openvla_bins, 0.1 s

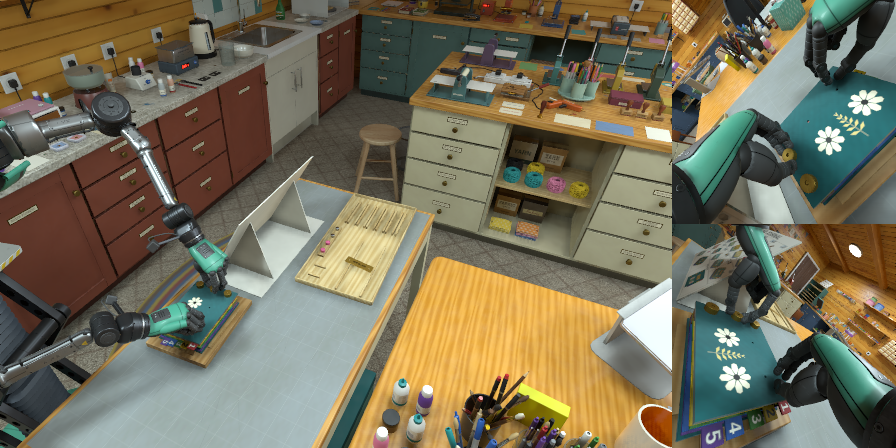R -364 267 1110, 35 58 73, 76 -64 14, 3, tips 15 38 123, 23 56 126, 6 56 126, -10 40 66, -21 39 60. L -347 176 1227, 1 78 62, -81 -36 47, 13, tips 16 -30 125, 23 -60 125, 6 -58 126, -10 -43 56, -22 -42 51. Base. Camera 977, 1 -79 -61

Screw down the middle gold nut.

128 128 128 128 128 128 50 128 128 128 128 128 128 128 128 128 128 128 128 128 128 128 128 128 128 128 110 114 39 128 129 128 128 127 128 128 127 128 128 128 128 128 128 128 128 128 128
